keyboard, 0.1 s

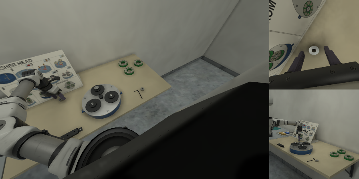R -566 573 365, 0 100 -1, 99 0 -14, 60. Base. Camera 602, 0 79 61, 100 0 0

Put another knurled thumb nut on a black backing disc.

> f4
